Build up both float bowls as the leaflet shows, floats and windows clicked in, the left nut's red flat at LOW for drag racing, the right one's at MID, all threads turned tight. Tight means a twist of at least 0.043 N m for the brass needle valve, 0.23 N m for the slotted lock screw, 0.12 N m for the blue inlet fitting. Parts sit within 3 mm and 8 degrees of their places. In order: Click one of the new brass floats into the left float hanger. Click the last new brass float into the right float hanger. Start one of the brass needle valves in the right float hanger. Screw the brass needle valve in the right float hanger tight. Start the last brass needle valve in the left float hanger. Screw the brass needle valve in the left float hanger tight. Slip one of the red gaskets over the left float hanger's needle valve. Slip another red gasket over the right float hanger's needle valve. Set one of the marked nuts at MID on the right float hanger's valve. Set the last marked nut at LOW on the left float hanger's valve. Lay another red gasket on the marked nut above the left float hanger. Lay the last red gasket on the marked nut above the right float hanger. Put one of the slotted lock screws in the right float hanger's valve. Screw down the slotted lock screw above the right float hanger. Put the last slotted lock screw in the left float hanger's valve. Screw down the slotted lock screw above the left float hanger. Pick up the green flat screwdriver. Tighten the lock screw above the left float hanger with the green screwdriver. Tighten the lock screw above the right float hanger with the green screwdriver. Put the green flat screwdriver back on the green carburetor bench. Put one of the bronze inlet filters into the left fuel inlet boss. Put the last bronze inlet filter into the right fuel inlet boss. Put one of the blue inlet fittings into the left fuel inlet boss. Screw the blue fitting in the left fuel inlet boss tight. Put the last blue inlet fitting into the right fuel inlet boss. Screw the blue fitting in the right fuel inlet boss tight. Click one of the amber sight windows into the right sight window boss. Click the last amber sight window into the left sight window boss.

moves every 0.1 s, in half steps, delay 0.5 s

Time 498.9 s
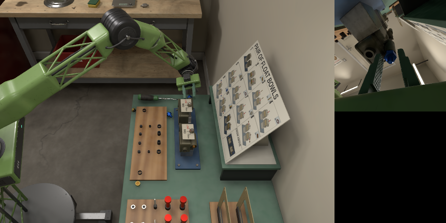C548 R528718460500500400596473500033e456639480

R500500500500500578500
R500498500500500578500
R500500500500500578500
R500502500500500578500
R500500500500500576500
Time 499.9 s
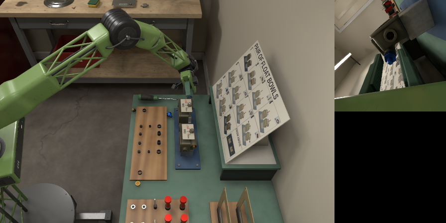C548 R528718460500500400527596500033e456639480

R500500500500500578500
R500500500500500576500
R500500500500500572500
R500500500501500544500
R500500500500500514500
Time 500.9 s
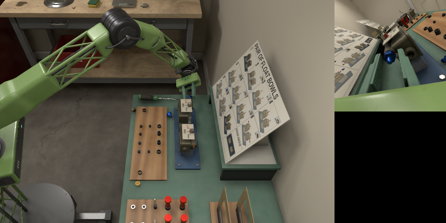C548 R528718461500500400410544500033e456639480

R500502500500500494500
R500502500499500466494
R498502500500500436500
R498502500500500422500
R500502500500500420500
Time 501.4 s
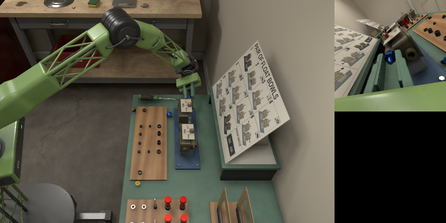C548 R528718460500500400409543500022e456639480

R500502500500500420500
R500502502500500418500
R500500502500500420500
R500500502500500420500
R500500500500500420500
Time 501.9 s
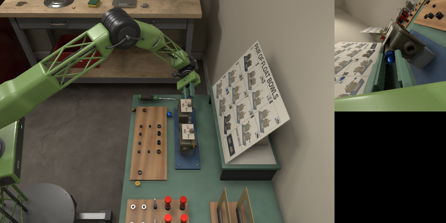C548 R528718460500500400428570500022e456639480

R500500502500500420500
R500500502500500420500
R500500502500500420500
R500500502500500422500
R500500502500500422500
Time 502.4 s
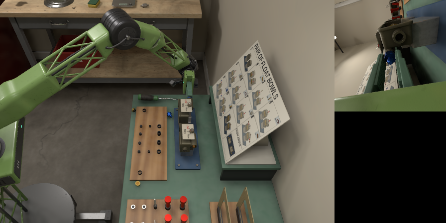C548 R528718460500500400505600500022e456639480

R500500502500500420500
R500500502500500420500
R498500502498500420500
R498498502499500438500
R498498502501500470500
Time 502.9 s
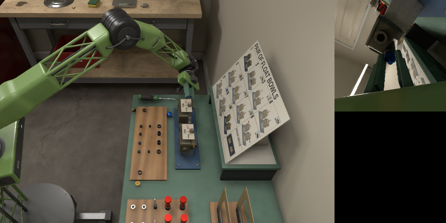C548 R528718460500500400573568500022e456639480

hold
R498498500498500498492
hold
hold
hold
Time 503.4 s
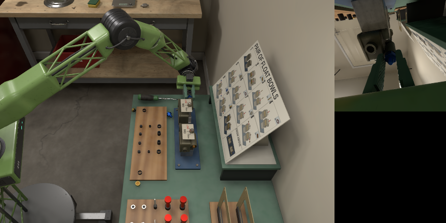C548 R528718460500500400600504500024e456639480

hold
R500500500500500500500
hold
hold
hold
R500500502500500500510
R500500502500500500509
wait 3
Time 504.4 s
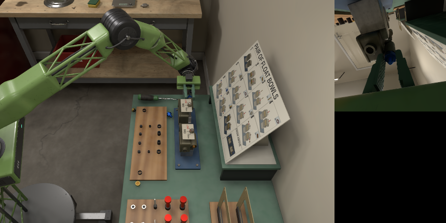C548 R528718460500500400600501500024e456639480

hold
R498490520502500502500
R493478536506498504497
R486454520514492510500
R482430488522486517500
R475426463528486521500
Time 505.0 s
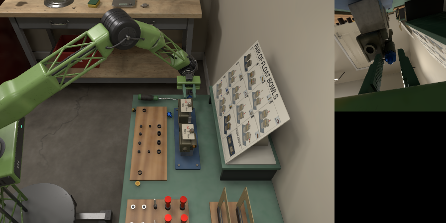C548 R528718461500500400600501500033e456639480

R463446453527486525500
R455460443525484529500
R442474429525486531500
R432494416525486533500
R430512412525486535500
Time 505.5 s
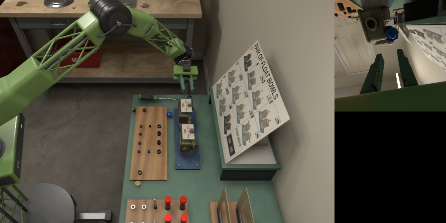C548 R525706462507513401599510508030e449625480

R432522416527488533500
R444538433525490529500
R457546449521492525500
R473542469516494518500
R484530480510498512500
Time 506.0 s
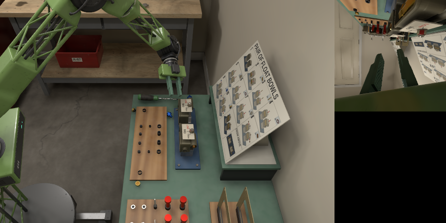C548 R509700443514538409590534528030e435592464

R494516492
R498506498502500502500
hold
R500500500
hold
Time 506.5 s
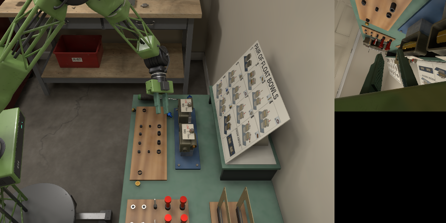C548 R497710428510557419578546543030e430579450

hold
hold
R504500504 B499500499
R506500506 B497500498
R508500508500498500500 B496501497
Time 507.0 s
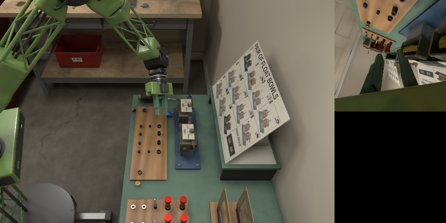C548 R497711428509559420577547544030e431579449

R508498510 B495502496
R512500514500498500500 B493502495
R514500516 B492502494
R514500520500496500500 B491502494
R516500520 B490503493
R518498522500496498500 B489503492
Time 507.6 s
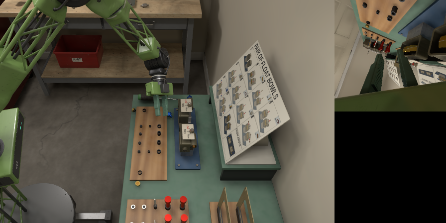C548 R497711428509559420577547544030e430580449

R520500526 B488503491
R520500526500496500500 B488503490
R523502530500496500500 B487503490
R525502527500496500500 B486503490
R525500533500494500500 B485503489
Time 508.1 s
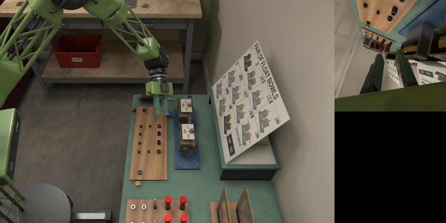C548 R497711428509559420577547543030e428582449

R525498533500494500500 B485504489
R526500535500496500500 B485503489
R526502535500496500500 B484503488
R526500532500494500500 B484504488
R525500538500494500500 B484503488
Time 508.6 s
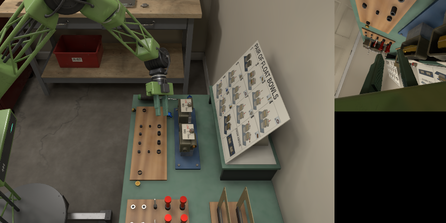C548 R497711428509559420577547543030e424585448

R525500536500494498500 B484502488
R526500536 B484502488
R524500536500496500500 B485503489
R526502533500494500500 B485503489
R524500533500494500500 B485501489
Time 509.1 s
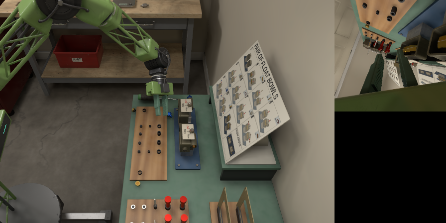C548 R497711428509559420577547544030e419589447

R523498533500496500500 B486501490
R521500533500496500500 B487502490
R521502531500496500500 B488502491
R518500524500496500500 B488501491
R518500525 B489500492
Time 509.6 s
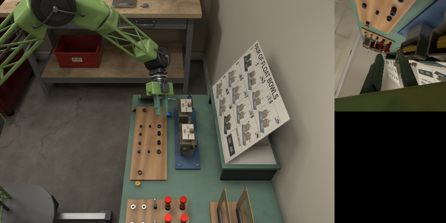C548 R497711428510559420577547544030e414594446

R516500522500498500500 B490501493
R514500522500496500500 B492501494
R511502518 B493501495
R511500514 B494501495
R509500513500498500500 B495500496
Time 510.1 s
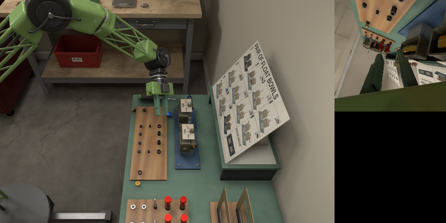C548 R497711427509559420577547543030e410598445

R505500507 B496500497
R503500505
hold
hold
hold
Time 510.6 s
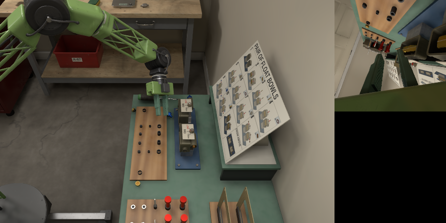C548 R497711428509559420577547543030e408601445

hold
R498516523513490502500
R495536548526478505500
R498550570540466506500
R510564588552458504500
R529564594555456497500
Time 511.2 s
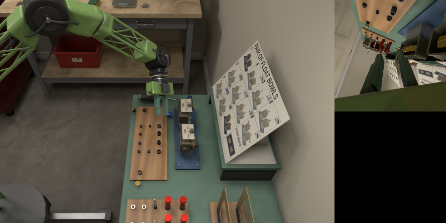C548 R497711428509559420577547544030e408601445

R547564591554460493500
R549560572545468491500
R541552553533476489500
R522544530519486494500
R508536511510494498500
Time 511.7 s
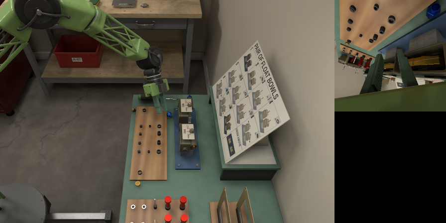C548 R498723445526581448558529576030e403595445

R502520502
hold
R500502500
hold
hold
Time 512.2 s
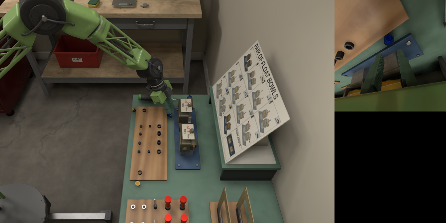C548 R508738460539590481540501591030e407599442

hold
R500508500499504496500
R502516500497506495500
R502520502497504496500
R500516500499504496500
R500514498
R500514500
